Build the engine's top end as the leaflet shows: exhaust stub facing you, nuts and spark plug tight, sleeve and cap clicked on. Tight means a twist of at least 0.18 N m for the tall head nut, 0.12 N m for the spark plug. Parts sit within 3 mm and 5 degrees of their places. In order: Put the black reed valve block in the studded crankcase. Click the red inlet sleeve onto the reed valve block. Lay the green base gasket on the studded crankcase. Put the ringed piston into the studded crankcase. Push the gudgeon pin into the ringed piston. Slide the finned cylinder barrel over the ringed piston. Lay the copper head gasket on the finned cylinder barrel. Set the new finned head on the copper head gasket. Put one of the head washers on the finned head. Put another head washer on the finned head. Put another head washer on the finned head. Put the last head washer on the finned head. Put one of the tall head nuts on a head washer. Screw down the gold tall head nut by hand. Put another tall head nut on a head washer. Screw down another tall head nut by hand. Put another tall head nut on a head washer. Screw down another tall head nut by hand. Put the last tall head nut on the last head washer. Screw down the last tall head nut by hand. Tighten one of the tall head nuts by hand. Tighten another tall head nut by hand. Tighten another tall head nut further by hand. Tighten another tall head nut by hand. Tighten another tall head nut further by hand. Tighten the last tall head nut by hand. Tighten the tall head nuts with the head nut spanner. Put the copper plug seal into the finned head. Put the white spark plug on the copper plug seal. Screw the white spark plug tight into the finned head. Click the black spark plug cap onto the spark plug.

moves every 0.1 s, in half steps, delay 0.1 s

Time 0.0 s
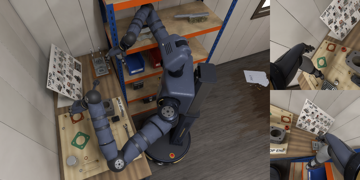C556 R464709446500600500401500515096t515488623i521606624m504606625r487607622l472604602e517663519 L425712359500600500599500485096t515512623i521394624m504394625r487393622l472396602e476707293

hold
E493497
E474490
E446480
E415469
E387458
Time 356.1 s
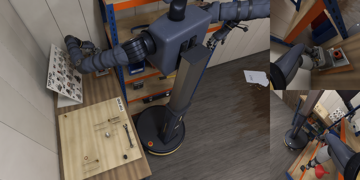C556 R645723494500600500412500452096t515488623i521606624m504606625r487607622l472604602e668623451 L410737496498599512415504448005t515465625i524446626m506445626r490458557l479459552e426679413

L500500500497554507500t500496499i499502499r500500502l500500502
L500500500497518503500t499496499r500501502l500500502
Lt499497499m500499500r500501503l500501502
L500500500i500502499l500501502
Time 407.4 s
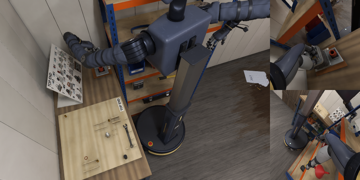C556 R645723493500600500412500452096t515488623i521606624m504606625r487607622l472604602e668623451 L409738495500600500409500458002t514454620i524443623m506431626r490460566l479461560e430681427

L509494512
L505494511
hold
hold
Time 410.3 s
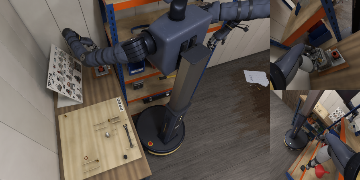C556 R646723494500600500412500452096t515488623i521606624m504606625r487607622l472604602e668623451 L409731497500600500409500459030t515476624i524430625m506430625r490460566l479461560e429680426

hold
hold
hold
L500492498500488500500
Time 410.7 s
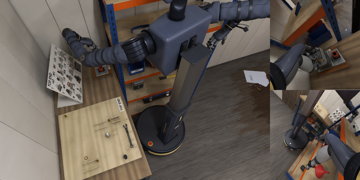C556 R646723494500600500412500452096t515488623i521606624m504606625r487607622l472604602e668623451 L409731497500600500409500459030t515476624i524430625m506430625r490460566l479461560e429680426

L499486494500476500500
L499486488500470500500
L499488486500466500500
L498490482500464500500
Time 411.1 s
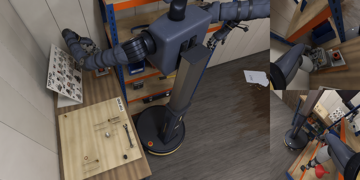C556 R646723493500600500412500452096t515488623i521606624m504606625r487607622l472604602e668623451 L409729495500600500418500443030t515476624i524430625m506430625r490460566l479461560e428682420

L499492480500464500500
L501496477500462500500e495506435
L500500473500462500500
L499504469502464500500
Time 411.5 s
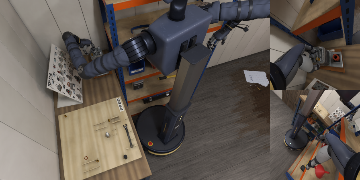C556 R646723494500600500412500452096t515488623i521606624m504606625r487607622l472604602e668623451 L409727491499600499437499422030t515476624i524430625m506430625r490460566l479461560e428684408

L499506467502464500500
L500508465500464500500
L500510463500464500500
L501514461500464500500
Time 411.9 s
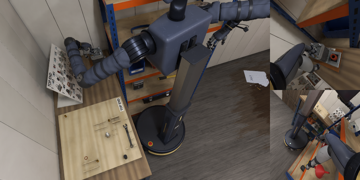C556 R646723493500600500412500452096t515488623i521606624m504606625r487607622l472604602e668623451 L409729484499600500461499408030t515476624i524430625m506430625r490460566l479461560e429685393

L501516459500464500500
L500516457500464500500
L499518453500464500500
L501520451500464500500
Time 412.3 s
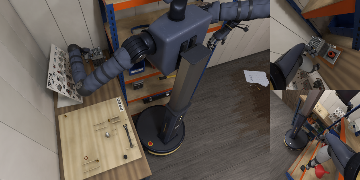C556 R646723493500600500412500452096t515488623i521606624m504606625r487607622l472604602e668623451 L409732474500600500487499401030t515476624i524430625m506431625r490460566l479461560e431683379

L501522449500464500500
L500524447500464500500
L500524445500464500500
L499526443500464500500
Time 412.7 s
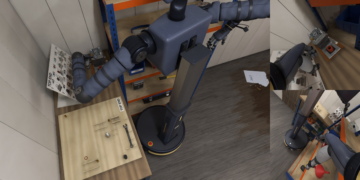C556 R646723493500600500412500452096t515488623i521606624m504606625r487607622l472604602e668623451 L409737463500600500515500401030t515476624i524430625m506431625r490460566l479461560e434678366

L498526439500464500500
L496528437500464500500
L493528436500464500500e535498455
L493528432500464498500e545514457
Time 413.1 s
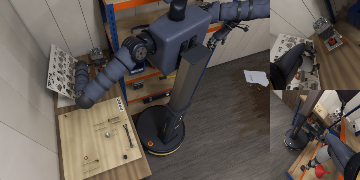C556 R646723493500600500412500452096t515488623i521606624m504606625r487607622l472604602e668623451 L409743450500600500541500409030t515476624i524430625m506431625r490460566l479461560e438672355

L490528428500464498500e554520457
L485528427500464500500e557524460
L481526426498462500500e560528466
L477524425498462500500e559528472
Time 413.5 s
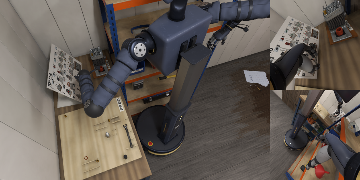C556 R646723493500600500412500452096t515488623i521606624m504606625r487607622l472604602e668623451 L406748434501600501564500423030t515476624i524430625m506431625r490460566l479461560e450676345

L472522424498464500500
L468520425498464500500
L463516427500464500500
L457514428500464500500
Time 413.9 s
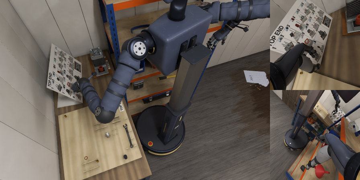C556 R646723493500600500412500452096t515488623i521606624m504606625r487607622l472604602e668623451 L400753418500600500583500444030t515476624i524430625m506431625r490460566l479461560e462681340

L453512431498464500500
L450508434498464500500
L444504435498464502500
L443504437500462500500e498514511
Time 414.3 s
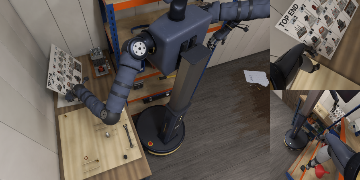C556 R646723493500600500412500452096t515488623i521606624m504606625r487607622l472604602e668623451 L390755402500600500595500469030t515476624i524430625m506431625r490460566l479461560e468684339

L440504442500462500500
L439506448498464500500
L442510454498466500500
L450516462498468502500
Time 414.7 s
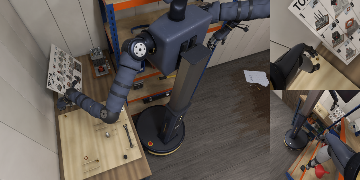C556 R646723493500600500412500452096t515488623i521606624m504606625r487607622l472604602e668623451 L377756390501600501600499496030t515476624i524430625m506431625r490460566l479461560e466688343

L458522471498472502500
L471530480500476500500
L481532488500482500500
L490522494498490500500
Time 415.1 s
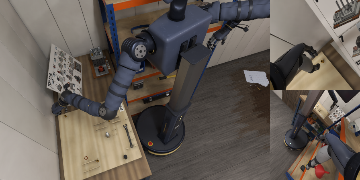C556 R646723493500600500412500452096t515488623i521606624m504606625r487607622l472604602e668623451 L369762384501600501599499516030t515476624i524430625m506431625r490460566l479461560e462693350

hold
hold
hold
hold
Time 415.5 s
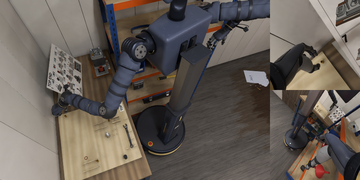C556 R646723493500600500412500452096t515488623i521606624m504606625r487607622l472604602e668623451 L368763383500600500598500519030t515476624i524430625m506431625r490460566l479461560e462695352

hold
hold
L500520502
L500540502
L501550504
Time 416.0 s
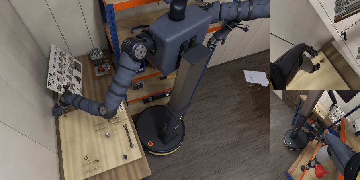C556 R646723493500600500412500452096t515488623i521606624m504606625r487607622l472604602e668623451 L368766383500600500598500519030t515476624i524430625m506431625r490460566l479461560e462696353

L501550504
L500542502502500502500
L500530500
L502516498
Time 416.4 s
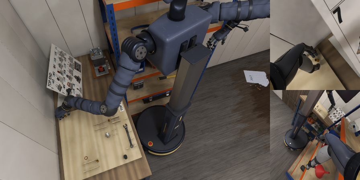C556 R646723494500600500412500452096t515488623i521606624m504606625r487607622l472604602e668623451 L368775384500600500598500519030t515476624i524430625m506431625r490460566l479461560e462700357

L500504500
hold
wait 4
Lt500496500i500505500m500505500
hold
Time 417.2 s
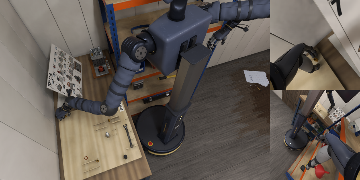C556 R646723493500600500412500452096t515488623i521606624m504606625r487607622l472604602e668623451 L368777384500600501598500519030t515476624i524430625m506431625r490460566l479461560e462701358

Lt500496500i500505500m500505500
Lt500496500i500505500m500505500
Lt500496500i500505500m500505500
Lt500496500i500505500m500505500
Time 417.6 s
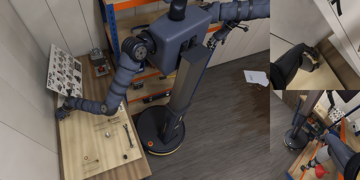C556 R646723493500600500412500452096t515488623i521606624m504606625r487607622l472604602e668623451 L368777384500600501598500519019t515471624i524437626m506437625r490460566l479461560e462701358

Lt500496500i500506500m500505500
Lt500496500i500506500m500505500
Lt500496500i500506500m500505500
Lt500497499i499502499m500502499
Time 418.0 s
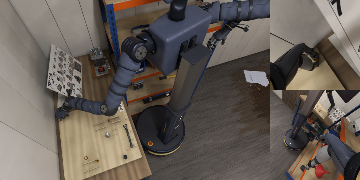C556 R646723493500600500412500452096t515488623i521606624m504606625r487607622l472604602e668623451 L368777384500600501598500519009t515467624i524443626m506442626r490460566l479461560e462700358

Lt501490497i499504498m500504498r500500499l500500498
Lt502483494i498506497m500506496r500500497l501500497
Lt502482494i498508497m499507496
Li498509497m499509496r500500497l501499497
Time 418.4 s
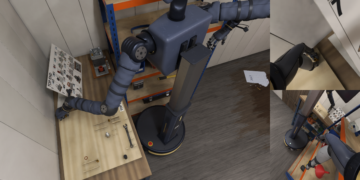C556 R646723493500600500412500452096t515488623i521606624m504606625r487607622l472604602e668623451 L368777384500600501598500519006t515465624i524444626m506444625r490460564l479461558e462700358

Lt500486495i498510496r500500497
Lt501486495i498509497l500500498
Lr500500497l500500498
L500498500
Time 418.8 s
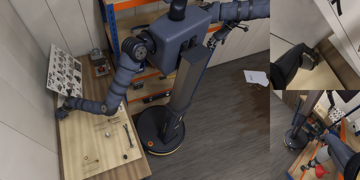C556 R646723493500600500412500452096t515488623i521606624m504606625r487607622l472604602e668623451 L368777384500600501598500519002t516462624i524445625m505445625r490460561l479460555e462701358

L500494500r500499497l500499498
L500488500
L500484500e495488489
L500470500r499499499l500499498
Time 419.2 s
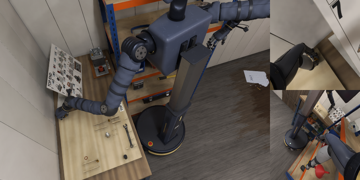C556 R646723493500600500412500452096t515488623i521606624m504606625r487607622l472604602e668623451 L368777384500600501598500519003t516462624i524445626m505445625r491459558l479460553e462700358

L502446500500502500500
L509424502500504500500
L517408504500508498500t500486495r500499499
L529404510500514498500
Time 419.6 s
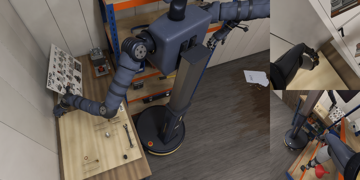C556 R646723493500600500412500452096t515488623i521606624m504606625r487607622l472604602e668623451 L369765384499600501598501517002t516462624i524445626m505445625r490458557l478458551e463695352

L541408517500522500500
L550416530500528500500
L553424543500532498500
L548430559500532498500e500462473
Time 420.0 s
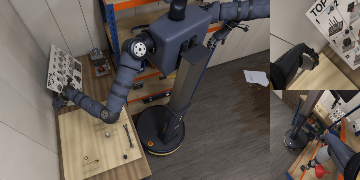C556 R646723493500600500412500452096t515488623i521606624m504606625r487607622l472604602e668623451 L377745388499600500600501503003t516462624i524445626m505445625r490457556l478458551e467686341

L541436571500528500500e484466485
L530442579500524498500e471478500
L522446585500518498500e457486516
L513450591e440484526
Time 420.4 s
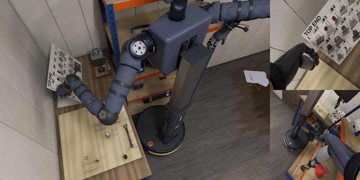C556 R646723493500600500412500452096t515488623i521606624m504606625r487607622l472604602e668623451 L386731402500600500598500482003t516462624i524445626m505445625r490457556l478458551e465680338

L509452594502504500500
L505454595502500500500
L504458598500496498500
L502462590500492498500
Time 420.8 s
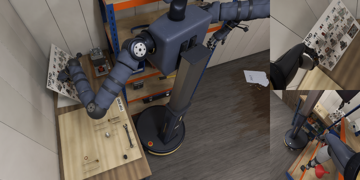C556 R646723493500600500412500452096t515488623i521606624m504606625r487607622l472604602e668623451 L388720423500600500597500478002t516462624i524445626m505445625r490457556l478458551e450676345

L499470576500490500500
L499476566500490500500
L501478566502488500500e466524567
L502480571502486500500e478556583
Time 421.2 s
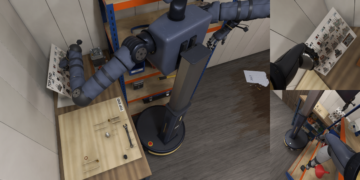C556 R646723494500600500412500452096t515488623i521606624m504606625r487607622l472604602e668623451 L388714440500600499599500484002t516462624i524445626m505445625r490457556l478458551e434669358

L505482577500486500500
L506482587500482500500
L508484599500476502500
L512488606500472502500
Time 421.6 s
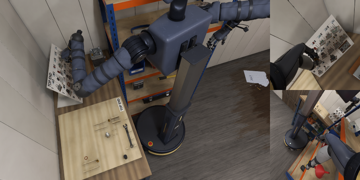C556 R646723493500600500412500452096t515488623i521606624m504606625r487607622l472604602e668623451 L389710456501600500600499497002t516462624i524445626m505445625r490457556l478458551e430681379

L516494607500470500500
L520502604500468500500
L523510601500468502500
L528520596500466502500
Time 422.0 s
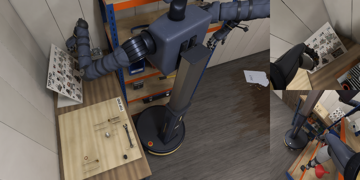C556 R646723494500600500412500452096t515488623i521606624m504606625r487607622l472604602e668623451 L391709479501600499598499519002t516462624i524445626m505445625r490457556l478458551e430688410

L534528593500466500500e534494613
L536540586500466500500e538490602
L537548580500468502500
L536556566502474502500
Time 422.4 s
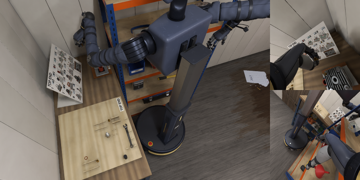C556 R646723494500600500412500452096t515488623i521606624m504606625r487607622l472604602e668623451 L398715500501600499590500544002t516462624i524445626m505445625r490457556l478458551e437687435

L530558549502478500500
R500500498 L521554530500484500500
L514548517500492500500
L506530509
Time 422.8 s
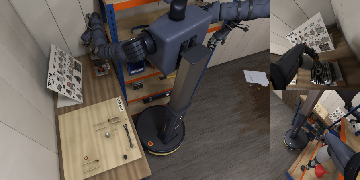C556 R646723494500600500412500452096t515488623i521606624m504606625r487607622l472604602e668623451 L404727511500600499581500558002t516462624i524445626m505445625r490457556l478458551e447686449

L502512502
hold
hold
hold
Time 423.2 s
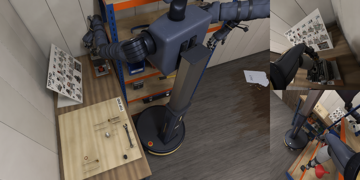C556 R646723493500600500412500452096t515488623i521606624m504606625r487607622l472604602e668623451 L405731513501600500581500559002t516462624i524445626m505445625r490457556l478458551e449687450

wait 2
L500502500
L500506498
L499510496
L498510498
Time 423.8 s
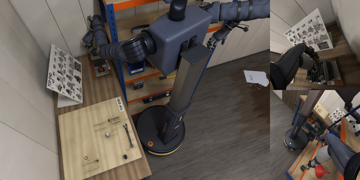C556 R646723493500600500412500452096t515488623i521606624m504606625r487607622l472604602e668623451 L405732512501600500581500559002t516462624i524445626m505445625r490457556l478458551e449687450

L500510500
L500510500
L500512498
L500512500
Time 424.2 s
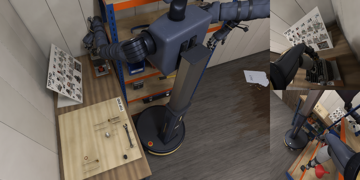C556 R646723493500600500412500452096t515488623i521606624m504606625r487607622l472604602e668623451 L405734512501600500581500559002t516462624i524445626m505445625r490457556l478458551e449688450

L500512500
L500510500
hold
L498500500
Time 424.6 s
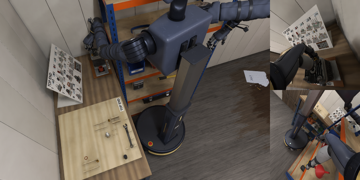C556 R646723493500600500412500452096t515488623i521606624m504606625r487607622l472604602e668623451 L405736512501600500581500559000t516461623i524446625m505446625r490457556l478458551e450688450

Lt500486495i498509496
hold
L500502500
hold
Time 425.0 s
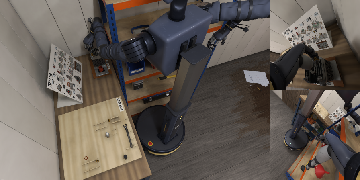C556 R646723493500600500412500452096t515488623i521606624m504606625r487607622l472604602e668623451 L405736512501600500581500559002t516462624i525446625m505446625r490457556l478458551e450688450

hold
hold
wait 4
L498500500500542500500
L498502500502584500500
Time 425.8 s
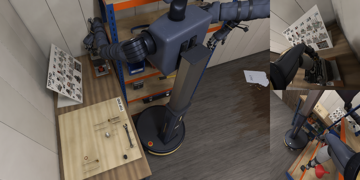C556 R646723493500600500412500452096t515488623i521606624m504606625r487607622l472604602e668623451 L405736512501600499581500559002t516462624i525446625m505446625r490457556l478458551e450688450

L498502500502600500500
L498500500502602500500t501486495e451512401
L498500502502602500500
L498502502502602498500t501485494i497508497
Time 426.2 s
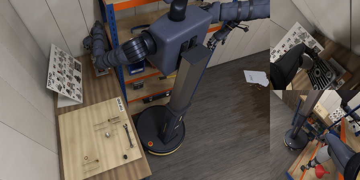C556 R646723493500600500412500452096t515488623i521606624m504606625r487607622l472604602e668623451 L405736512500600499600500495000t516462624i525447625m505446625r490457556l479458551e442694431

L499502504502604498500
L499502504502602500500
L501502504502596500500
L501502504502592498500
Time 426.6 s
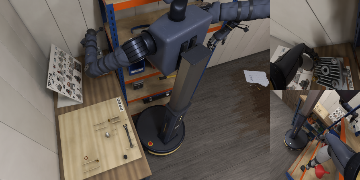C556 R646723493500600500412500452096t515488623i521606624m504606625r487607622l472604602e668623451 L405736512501600499576499434002t516463624i524446625m505446625r490457556l478458551e433690415

L501502504502588498500e472458492
L501502504502584500500
L501502504502582500500
L503500503500582498500m501506498
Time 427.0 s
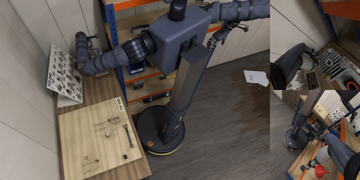C556 R645723493500600500412500452096t515488623i521606624m504606625r487607622l472604602e668623451 L405736511501600499518499402002t516463624i524446625m505446625r490457556l478458551e427683412

L503502505500584498500
L503502505500582498500
L503502503500576498500
L505502503500568498500
